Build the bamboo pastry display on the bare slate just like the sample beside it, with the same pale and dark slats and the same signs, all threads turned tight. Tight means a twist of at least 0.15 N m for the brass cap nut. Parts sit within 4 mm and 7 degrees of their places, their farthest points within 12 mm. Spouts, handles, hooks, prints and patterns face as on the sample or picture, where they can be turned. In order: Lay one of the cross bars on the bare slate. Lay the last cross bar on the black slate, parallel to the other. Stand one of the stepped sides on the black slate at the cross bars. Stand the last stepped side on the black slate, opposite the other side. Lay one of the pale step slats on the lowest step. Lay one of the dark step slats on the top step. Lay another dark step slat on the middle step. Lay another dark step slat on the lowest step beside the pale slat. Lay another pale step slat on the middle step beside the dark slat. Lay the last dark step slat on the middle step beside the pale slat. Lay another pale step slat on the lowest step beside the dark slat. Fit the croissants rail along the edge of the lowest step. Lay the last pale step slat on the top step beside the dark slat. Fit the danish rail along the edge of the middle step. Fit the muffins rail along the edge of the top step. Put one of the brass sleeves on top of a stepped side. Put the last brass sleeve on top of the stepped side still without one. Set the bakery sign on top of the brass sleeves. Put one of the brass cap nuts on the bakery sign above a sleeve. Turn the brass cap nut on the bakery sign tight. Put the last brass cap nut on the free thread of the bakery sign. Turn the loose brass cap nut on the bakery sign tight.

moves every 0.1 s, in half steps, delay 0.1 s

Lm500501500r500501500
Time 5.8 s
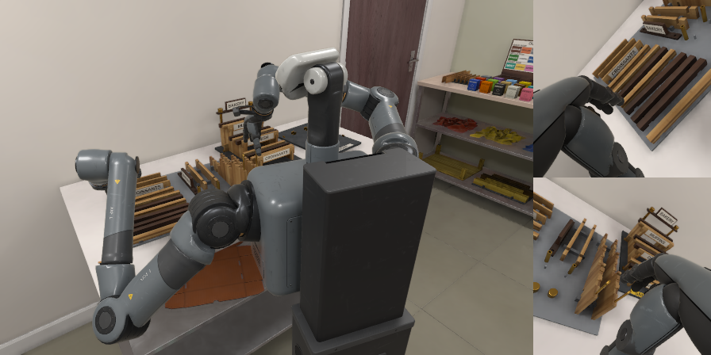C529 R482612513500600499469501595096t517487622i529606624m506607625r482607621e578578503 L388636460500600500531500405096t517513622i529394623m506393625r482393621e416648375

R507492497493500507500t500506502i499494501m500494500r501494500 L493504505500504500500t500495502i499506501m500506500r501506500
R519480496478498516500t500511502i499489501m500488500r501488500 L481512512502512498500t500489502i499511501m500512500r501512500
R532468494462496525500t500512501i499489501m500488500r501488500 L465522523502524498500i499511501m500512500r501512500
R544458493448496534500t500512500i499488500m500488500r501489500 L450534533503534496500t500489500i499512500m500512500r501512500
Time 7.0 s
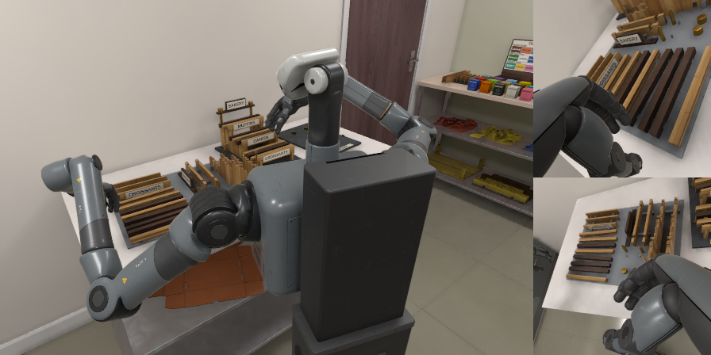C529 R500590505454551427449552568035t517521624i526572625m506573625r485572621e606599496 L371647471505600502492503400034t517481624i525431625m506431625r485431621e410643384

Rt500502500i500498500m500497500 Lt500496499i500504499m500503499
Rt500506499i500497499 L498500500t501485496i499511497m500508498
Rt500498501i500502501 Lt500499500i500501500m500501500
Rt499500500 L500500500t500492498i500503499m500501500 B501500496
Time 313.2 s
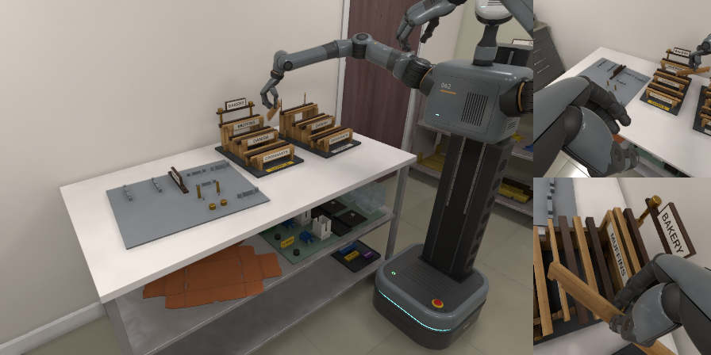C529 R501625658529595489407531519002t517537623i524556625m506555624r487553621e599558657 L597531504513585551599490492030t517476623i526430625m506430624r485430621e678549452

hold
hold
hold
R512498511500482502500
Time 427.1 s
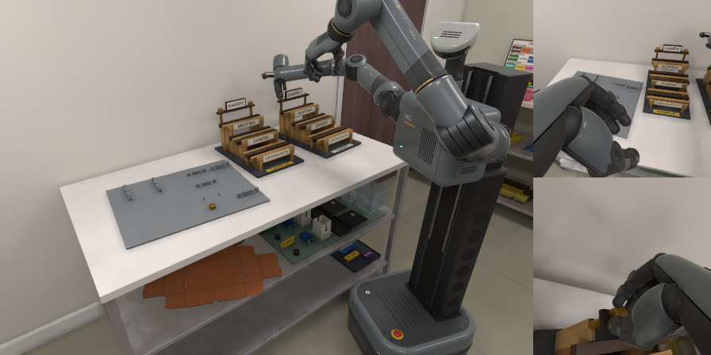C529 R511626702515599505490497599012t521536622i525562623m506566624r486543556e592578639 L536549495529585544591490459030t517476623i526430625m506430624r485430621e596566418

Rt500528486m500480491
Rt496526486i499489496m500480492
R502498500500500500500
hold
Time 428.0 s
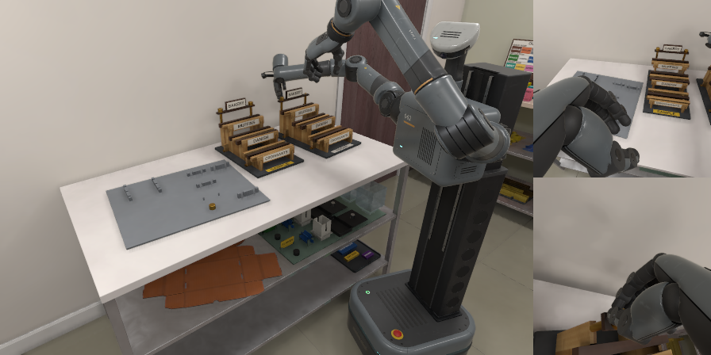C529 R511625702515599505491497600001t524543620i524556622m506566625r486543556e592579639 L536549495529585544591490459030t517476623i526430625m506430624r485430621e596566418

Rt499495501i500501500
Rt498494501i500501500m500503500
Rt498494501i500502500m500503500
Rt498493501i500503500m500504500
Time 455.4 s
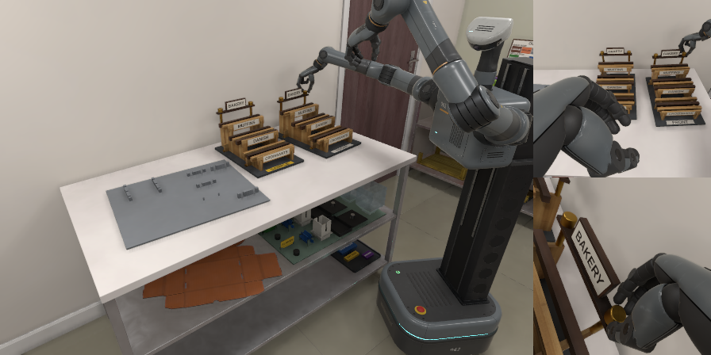C529 R547625729498600500406498533019t517530623i525568624m506564624r487541566e641594671 L574549540537585538582490444030t517476623i526430625m506430624r485430621e620566454

R497502495500588500500t504529488i499485496m500487495
R495502497500596500500t504525490m500490496r500500497
R494502499500602502500i499485496r500500497
R496504501500604502500t504522492i499486496m500493497
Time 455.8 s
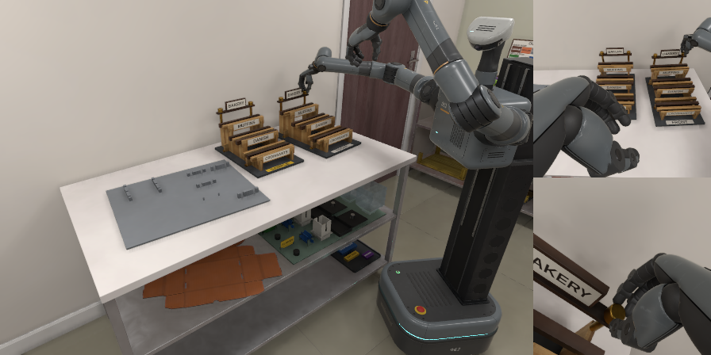C529 R547625729499600502447498585013t516533622i525566624m506560623r487541563e645593672 L575549540537585538582490443030t517476623i526430625m506430624r485430621e619566454

R496504501500606500500t504519493i499489497m500495498r500500497
R495502497500586498500t502511497i500494499m500497499r500500499
R495502495500546498500t501502500i500500499m500499500r500500501
R498502500500496498500t501500500i500501500m500501500
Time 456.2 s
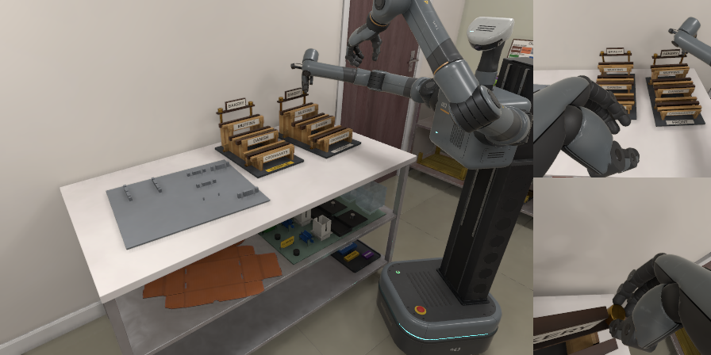C529 R546625729500600503511497599015t515532623i525566624m506560623r487541560e625598664 L574549540537585538582490444030t517476623i526430625m506430624r485430621e620566454

R503504505500444498500t501499500i500502500m500501500e571494543
R505504503500410500500t500499499i500503500m500502499
R504500501498398500500t500499499i500503500m500503500
R500498498498396500500i500501500
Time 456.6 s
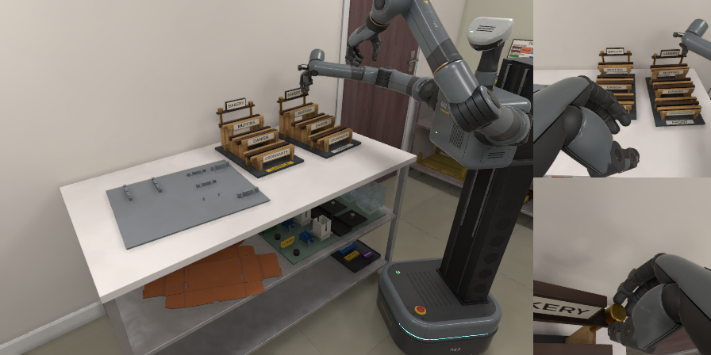C529 R547626729500600503468497595019t516530623i526569624m506562622r487541562e636597669 L575549540537585538582490443030t517476623i526430625m506430624r485430621e619566454

R498496498498400502500t500498500i500499500r500500501e549464512
R500494498500404502500t501497501m500503501r500500502
R504494503500408502500i500498500r500500502
R503496505500412502500i500501500m500503501r500500504
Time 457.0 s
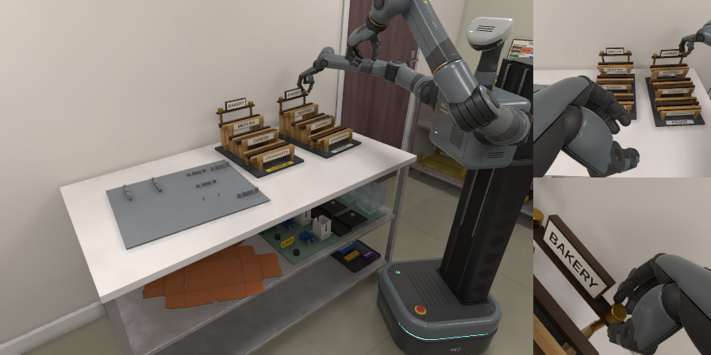C529 R547625729498600501413498549024t516527623i526569624m506566624r487541563e647591673 L574549540537585538582490443030t517476623i526430625m506430624r485430621e619566454

R500500500500438502500t501504501
R497504495500474500500
R500498500500520498500t501500500
R502496500500560498500t501510497i499493499m500494499r500500499
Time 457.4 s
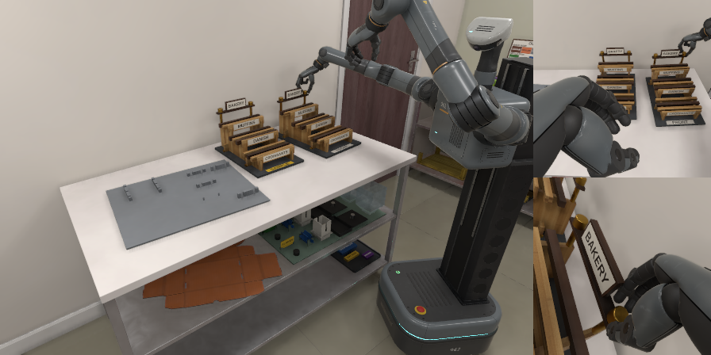C529 R546625729497600499401497517024t517529624i526571624m506568624r487541566e638594670 L574549540537585538582490444030t517476623i526430625m506430624r485430621e619566454

R503500496500582500500t502523492i499487497m500488496r500500497
R499502496500588502500t504533485i499482495m500483493
R495502497500594502500t504528487r500500497
R495502497500600500500t504526488m500486494r500500497
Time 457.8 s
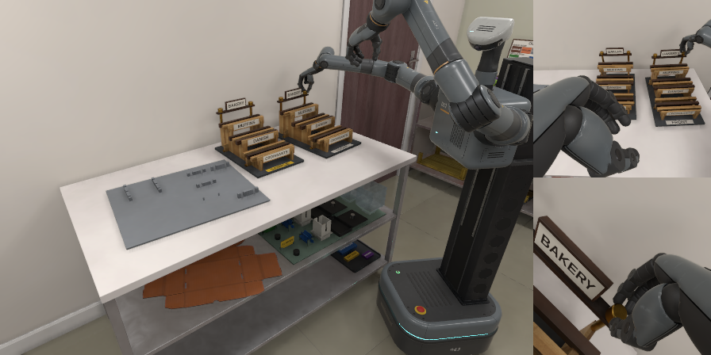C529 R547625729498600501428498570014t517535622i525567624m506564623r487541564e647591673 L575549540537585538582490443030t517476623i526430625m506430624r485430621e619566454

R494504501500604500500t504524490m500487495
R495504503500606500500t504522491i499486496m500488495r500500497
R496504499500596500500t503516494i499491497m500493497
R496502497500560498500t501506498i500498499m500499499r500500501
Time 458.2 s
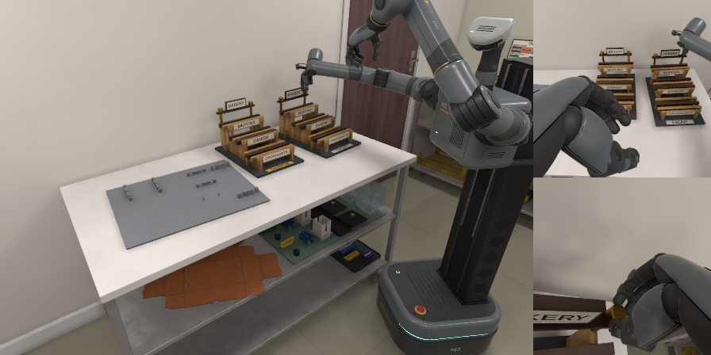C529 R546625729500600503496497600014t516534622i525566624m506563623r487541560e632597668 L575549540536585538582490444030t517476623i526430625m506430624r485430621e619566454

R498502500500512498500t500501500i500502500m500501500
R504504503500458500500t500500499i500502500m500502500
R505504503500418500500t500500499i500503500m500502500e601482555
R504500501500400500500t500500499m500502500
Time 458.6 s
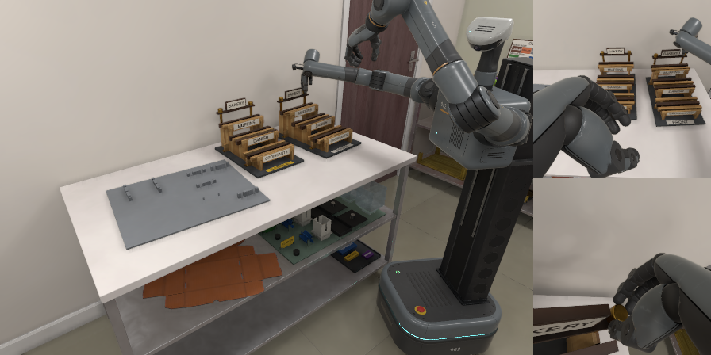C529 R546625729500600503491497600019t516531622i525568624m506565624r487541562e628598665 L574549540537585538582490444030t517476623i526430625m506430624r485430621e620566454

R502498498498394500500
R500496498498398500500i500499500
R500496500500402502500i500497500
R502494502500406502500m500499500
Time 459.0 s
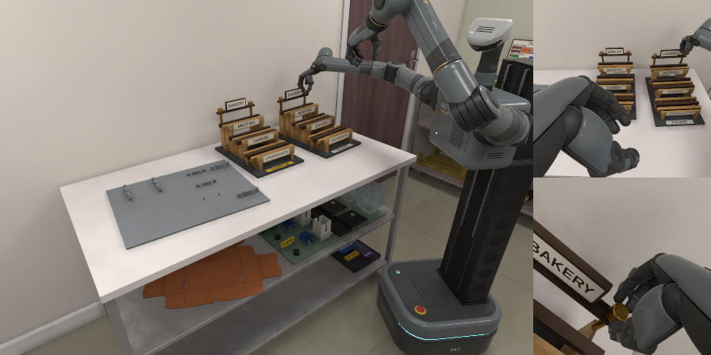C529 R547626729499600501426499567021t516531622i526569624m506567624r487541562e646592672 L574549540537585538582490443030t517476623i526430625m506430624r485430621e619567455

R503494505500412502500i500497500
R500500502500430502500t501499502i500502501m500502501r500500505
R498504498500464500500
R500500498500506498500t501499501i500499500m500499500
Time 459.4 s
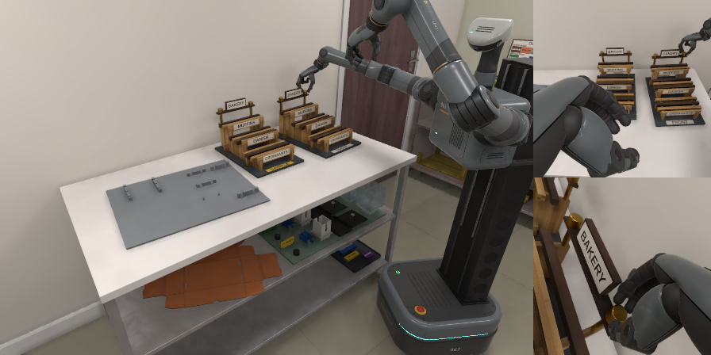C529 R546625729496600499401497516022t516530623i526569625m506568624r487540564e639594670 L574549540537585538582490444030t517476623i526430625m506430624r485430621e619567454

R502496500500548498500t502515495i499490498m500491497r500500499
R500498498500576500500t504530488i499482495m500483494r500500497
R499502494502588502500t504532485i499482494m500484493
R497502495500592502500t504528488i499484495m500486495r500500497
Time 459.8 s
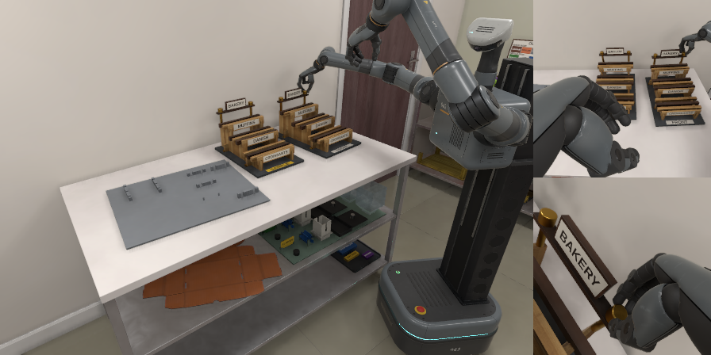C529 R547625729498600501415498553015t517534622i525566624m506564623r487541564e645593672 L575549540537585538582490443030t517476623i526430625m506430624r485430621e619567454

R495502497500596500500t504525490m500487495r500500497
R496504499500604500500t503522491i499486495m500488495
R496504501500606500500t503520492i499488496m500490496r500500497
R496504501500602500500t503516494i499491497m500492497
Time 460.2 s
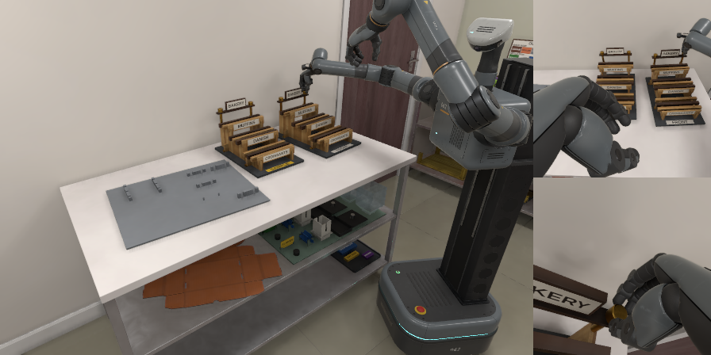C529 R547625729499600503472497596015t516533622i525566624m506563624r487541561e640595671 L575549540537585538582490444030t517476623i526430625m506430624r485430621e619567454

R496502497500570498500t501507498i500497499m500497499r500500499
Rt500501500i500501500m500501500r500500502
R502502500500476498500t500499500i500501500m500501500e534492521
R505502503500428500500t500499500i500502500m500502500
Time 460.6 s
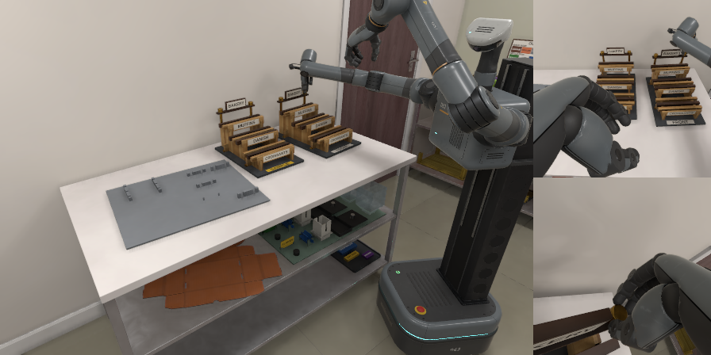C529 R546625729501600503512497599017t516532623i525566624m506564624r487541560e623599662 L574549540537585538582490444030t517476623i526430625m506430624r485430621e619567454

R506502501498402500500t500499500i500503500m500502500
R504498499498396500500t500499500m500503500
R500496498500396500500m500501500
R498496498500400502500t500498500
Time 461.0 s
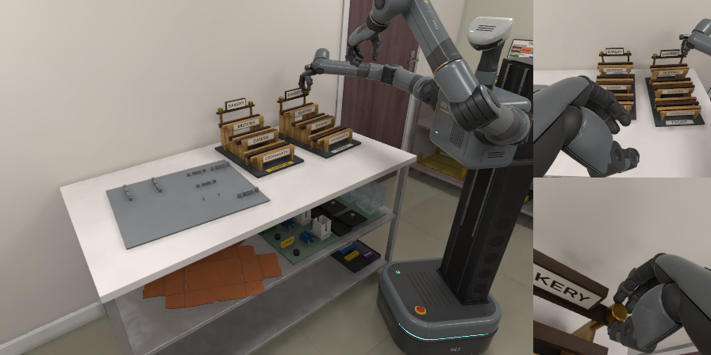C529 R547626729499600502444498583022t516530623i526570624m506567624r487541561e642594672 L575549540537585538582490443030t517476623i526430625m506430624r485430621e619566454

R500496500500404502500t500497500r500500501
R503494505500408502500i500498500r500500502
R501496504498420502500
R498502500498452500500
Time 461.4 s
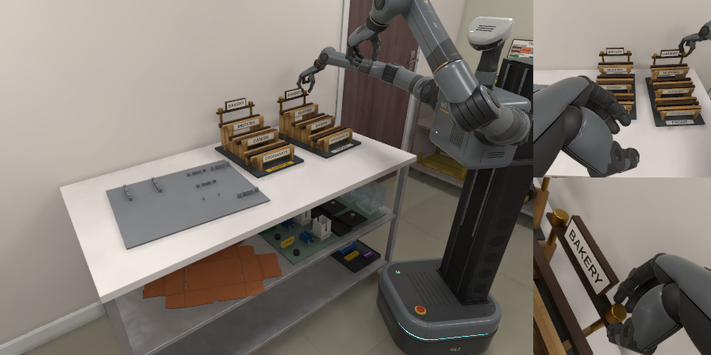C529 R547625729497600500404497528025t516527623i526570624m506567624r487541563e644593672 L575549540537585538582490444030t517476623i526430625m506430624r485430621e619566454

Ri500498500
R502498498502498500500t500499500m500501500r500500501
Ri500500501m500501501r500500502
hold
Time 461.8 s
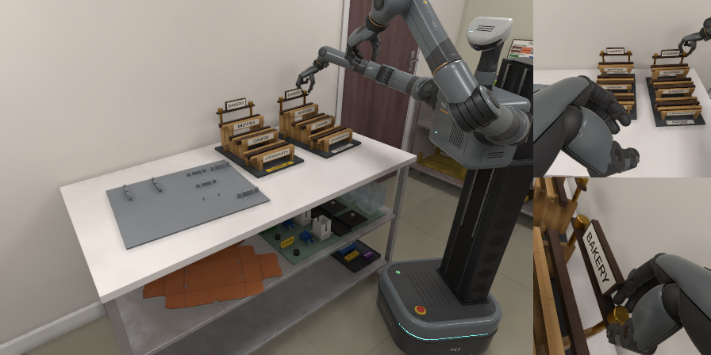C529 R546625729497600499401497513025t516527623i525568624m506568624r487541564e637595670 L574549540537585538582490444030t517476623i526430625m506430624r485430621e620566454

hold
Rt501499501i500498500r500500502
Rt501503501i500495500m500495500
R500498500500508500500
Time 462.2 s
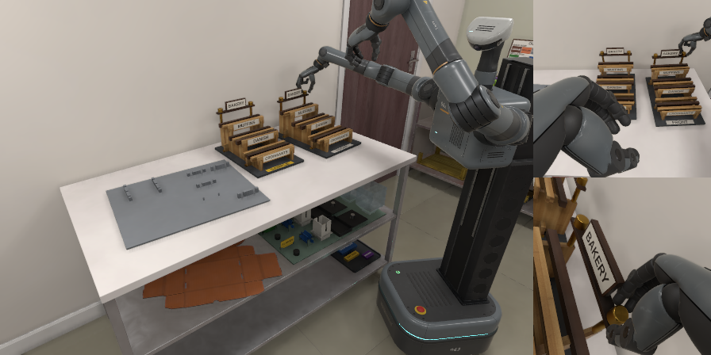C529 R546625729497600499401497514026t516526623i525567625m506568625r487541566e637595670 L574549540537585538582490444030t517476623i526430625m506430624r485430621e620566454

R500498500500540498500t500505500m500495500
R500500498500570498500t500505499i500496499m500498499r500500499e561474519
R501502496500586500500t501509497i500494498m500496498r500500497
R501502496500592502500t501506498i500495498m500497498
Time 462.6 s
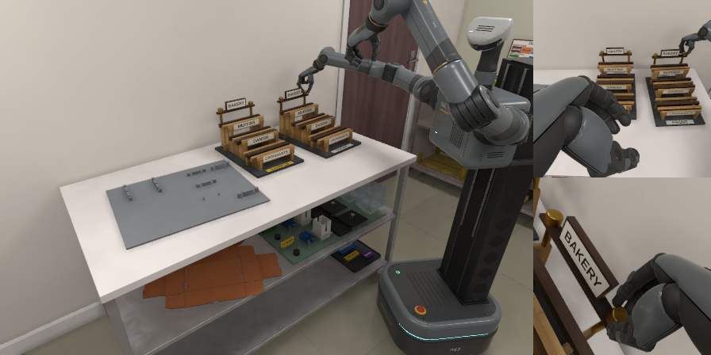C529 R546625729498600500408498540019t517529624i525565625m506565625r487541567e644592672 L574549540537585538582490444030t517476623i526430625m506430624r485430621e619566454

R498502498500598500500t501507498i499493498m500493498r500500497
R498502500500600500500t501510497i499491497m500492497r500500497
R498502500502606500500t501513496i499489497m500491497r500500497
R498502500502606500500r500500497
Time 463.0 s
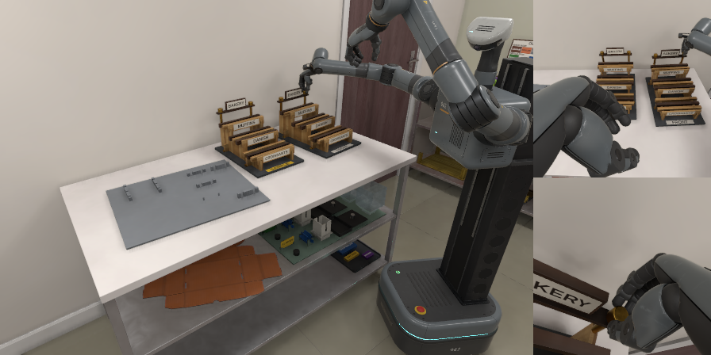C529 R546626729499600502466498594016t517531623i525564625m506564624r487541562e641594671 L574549540537585538582490444030t517476623i526430625m506430624r485430621e619566454

R498500498500582498500t501507498i500495499m500496499r500500499
R499500496500542498500t500501500i500501500m500501500r500500502
R503500496500492498500t500499500i500502500m500502500
R506500501500440498500t500499500i500502500m500502500
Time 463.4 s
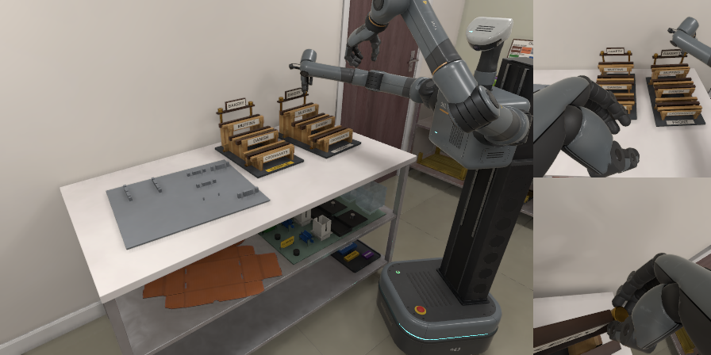C529 R545625729500600503511497599018t517530623i525564625m506565625r487541562e623598662 L574549540537585538582490444030t517476623i526430625m506430624r485430621e619566454

R506500501500408500500t500498500i500502500m500502500e607476557
R504498499500396500500t500498500i500503500m500503500
R502496498500396500500t500498500i500502500
R500496498500400502500t500499500
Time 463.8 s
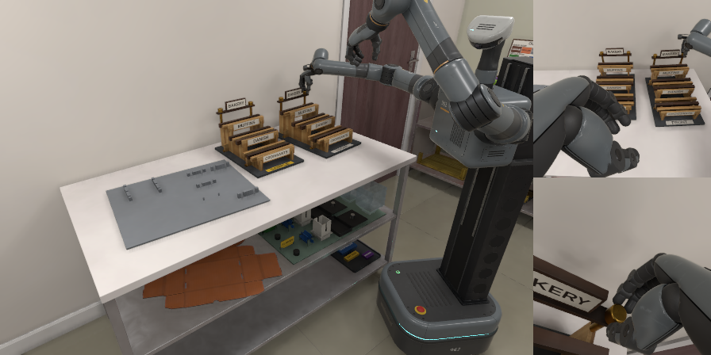C529 R547626729500600502448498586024t517527623i525568625m506567625r487541563e641594671 L575549540537585538582490443030t517476623i526430625m506430624r485430621e619566454

R500496500500404502500
R501496504500408502500
R501496506500414502500m500498500r500500504
R500500500498442500500t500504501m500495500
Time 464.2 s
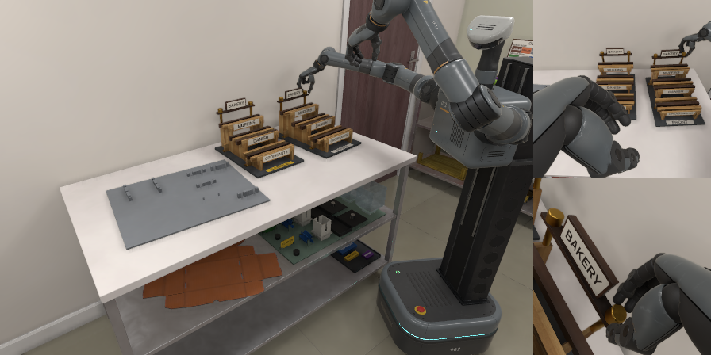C529 R547625729497600500405497532025t517527623i525568625m506568625r487541563e645593672 L574549540537585538582490444030t517476623i526430625m506430624r485430621e620566454

R499502496500478500500
R500498500502528498500t500501500i500499500m500499500r500500501
R502496500500566500500t501505498i500495499m500498499r500500499
R501500496500584502500t501510497i499492499m500495498r500500497e550470514
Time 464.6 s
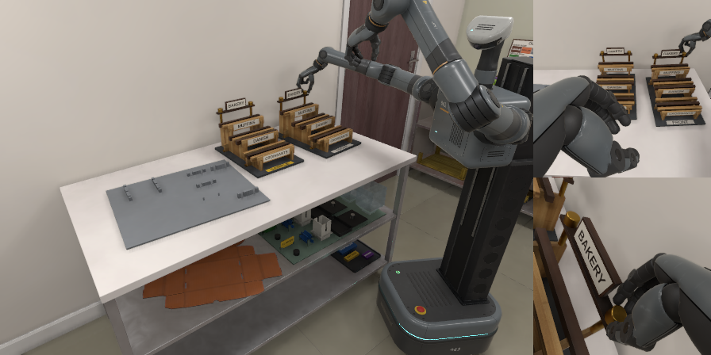C529 R546625729498600500405498530021t517529624i525568625m506565625r487541567e640594671 L574549540537585538582490444030t517476623i526430625m506430624r485430621e620566454

R497504495500590500500t502516495i499490497m500492497
R496504497500596500500t502520493i499487496m500489496r500500497
R495504497500602502500t502518494m500491496r500500497
R496502499500604502500i499489497m500492497
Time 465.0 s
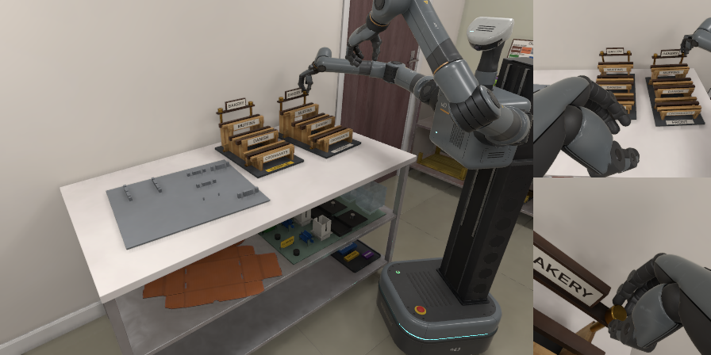C529 R547626729499600502446498584015t516532623i525565624m506562624r487541563e645591672 L574549540537585538582490443030t517476623i526430625m506430624r485430621e619566454

R496504501500604500500t503516495m500493498r500500497
R496502499500590498500t502510497i500494498m500496498r500500499
R495502495500552498500t500502500i500499500m500499500r500500501
R498502498500502500500t500499500i500501500m500501500
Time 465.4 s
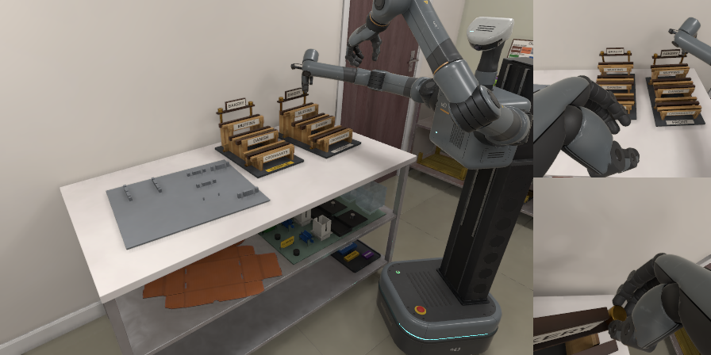C529 R546625729501600503511497599016t516531623i525565624m506562624r487541560e625598664 L574549540537585538582490444030t517476623i526430625m506430624r485430621e620566454

R504504503498448500500i500502500m500502500
R507504504498412500500t500499500i500503500m500503500e607478557
R504500501500398500500t500499500i500503500
R503496496500396500500i500502500m500502500
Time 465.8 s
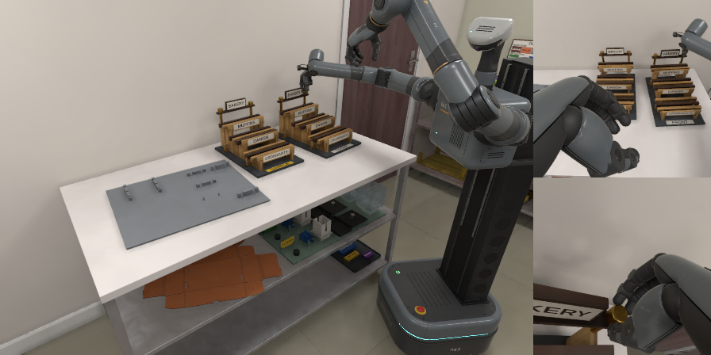C529 R547626729500600503470497595021t516529623i525567624m506564624r487541562e635597669 L575549540537585538582490443030t517476623i526430625m506430624r485430621e620566454

R499494496500398500500i500499500
R500494498500402502500t500499500i500499500m500502500r500500501
R502496502498408502500
R503496507498412502500t501500500r500500504
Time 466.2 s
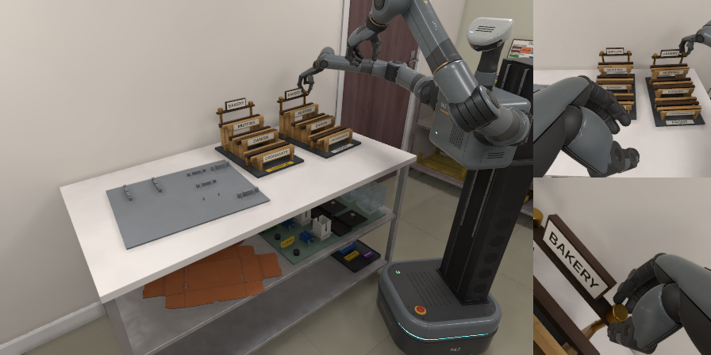C529 R547626729498600501414498550023t515528623i525569625m506567624r487541563e647591673 L574549540537585538582490443030t517476623i526430625m506430624r485430621e619566454

R500500502500434502500
Rt502511498i500494499m500496499r500500502
R500498498502518498500t503524492i499488496m500489496r500500498
R502496498500558498500t505534485i499483494m500484493r500500497
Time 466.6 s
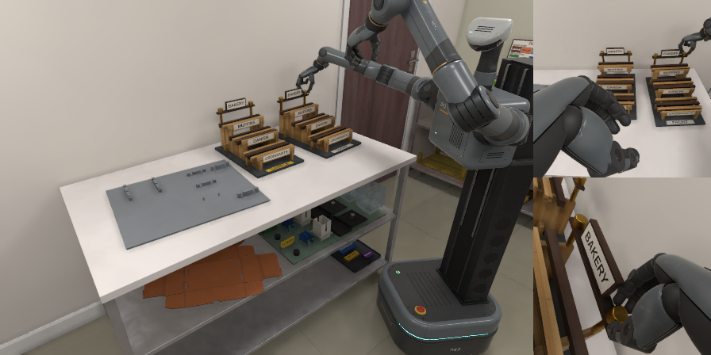C529 R546625729497600499401497517018t517531623i525566624m506565624r487541566e638594670 L574549540537585538582490444030t517476623i526430625m506430624r485430621e619566454

R500498498500582500500t504528488i499486495m500488495r500500497
R499498496500592500500t504526489i499485495r500500497
R496500497500596500500t504525490i499486496r500500497
R496500497500598502500t503523491i499487496m500489496
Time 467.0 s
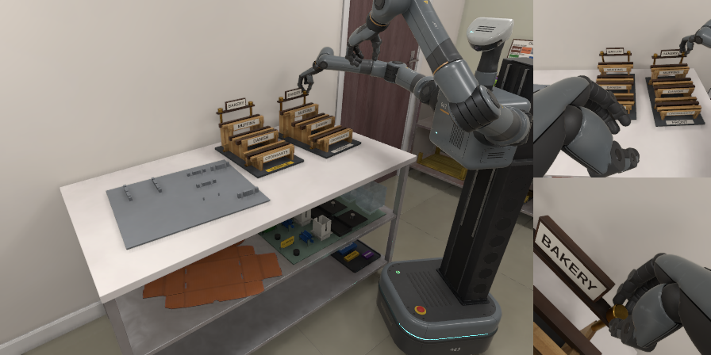C529 R547626729499600501423499564015t516534622i525566624m506564623r487541562e646591673 L575549540537585538582490444030t517476623i526430625m506430624r485430621e619566454

R498500500500602502500t503521492i499488497m500491497r500500497
R498502502500606500500t503519493i499489497
R496500499500598500500t502513496i499493498m500494498
R496500497500560498500t501505499i500498500m500499500r500500501
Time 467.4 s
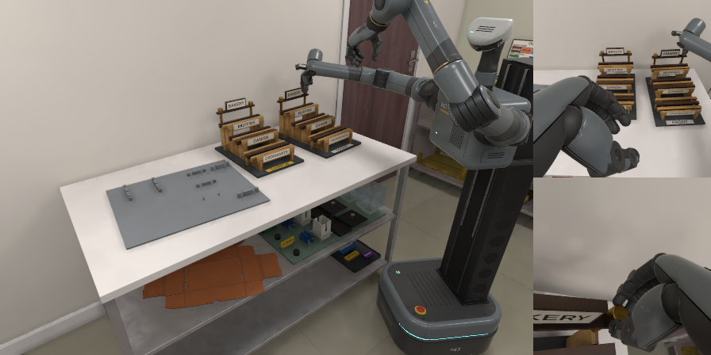C529 R546625729500600502487498599015t516532623i525565624m506563623r487541559e632598668 L575549540536585538582490444030t517476623i526430625m506430624r485430621e619566454

R498500498500512498500t500501500i500501500m500501500r500500502
R504502501500458500500t500500499i500502500m500502500e559494539
R507502504500418500500t500499500i500502500m500502500
R506500499498398500500t500499500i500503500m500502500
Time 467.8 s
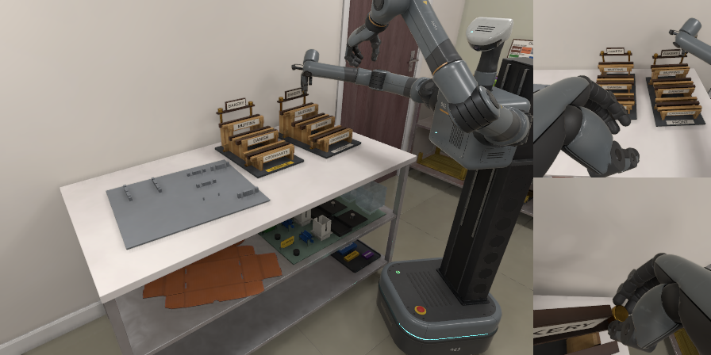C529 R546625729501600503500497600019t516531623i525566624m506565624r487541560e627598665 L574549540537585538582490444030t517476623i526430625m506430624r485430621e620566454

R502498498498396500500e588458530
R498496498500398500500m500500499
R500496498500402502500m500499500
R502496500498406502500t500499500
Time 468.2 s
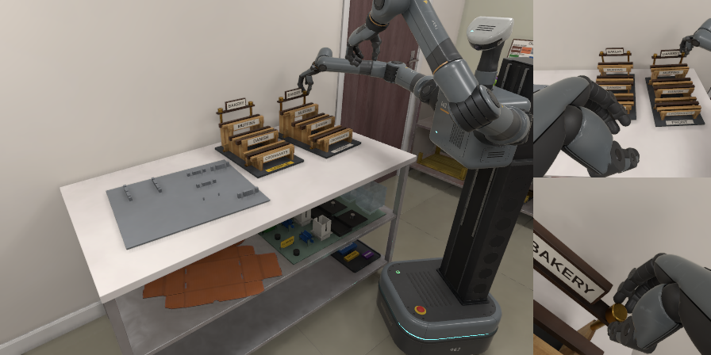C529 R547626729499600502426498567022t516529623i526569624m506567623r487541560e646591673 L574549540537585538582490443030t517476623i526430625m506430624r485430621e619566454

R503496507498412502500t500498500r500500501
R500500502500428502500t501499500i500501500m500501500r500500506
R497504495500462500500t502508498i500496499m500498499r500500505
R500500498500508500500t503522494i499490498m500492497r500500502
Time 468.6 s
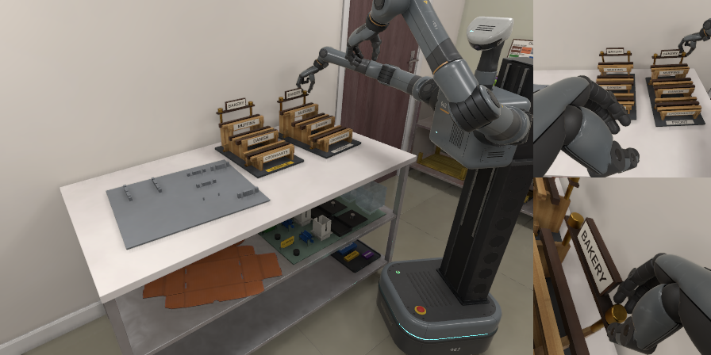C529 R547625729497600499402497519024t516528623i526570624m506566624r487541562e639594671 L574549540537585538582490444030t517476623i526430625m506430624r485430621e619566454

R502496500500552500500t504533486i499483495m500485494r500500497
R502498498500580500500t504533484i499484495m500484493r500500497
R499500496500590500500t504532485i499483495r500500497
R496500497500594500500t504528487i499484495m500486494r500500497
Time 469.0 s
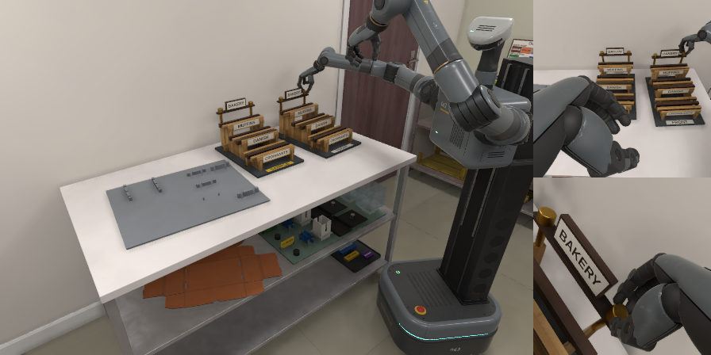C529 R547626729498600500411498546014t517535622i525567624m506564623r487541563e646592673 L575549540537585538582490444030t517476623i526430625m506430624r485430621e620566454

R495500497500598500500t504525489i499485495m500487495
R496500499500602500500t504523490i499487496m500489496r500500497
R498502502500606500500t503521492i499489497m500490497r500501497
R498502502500602500500t503516495i499492498m500493498r500501498
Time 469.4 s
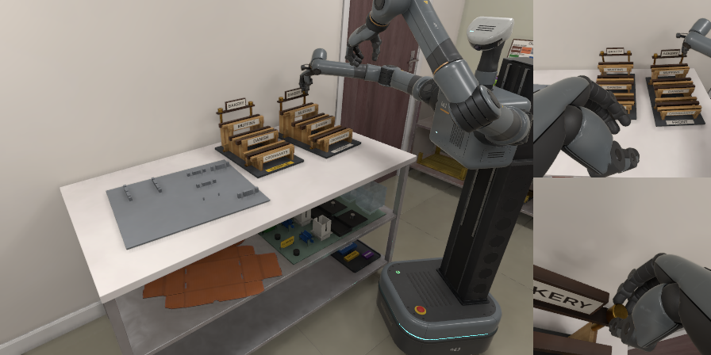C529 R546626729500600502473498596015t516534622i525566624m506564623r487541559e639595671 L574549540537585538582490444030t517476623i526430625m506430624r485430621e619566454

R496500499502568500500t501507498i500497499m500497499r500500501
R498500498500524498500t500501500i500501500m500501500r500499502
R504502503500468500500t500500499i500502500m500501499e545494530
R505502503498424500500t500499499i500502500m500502499
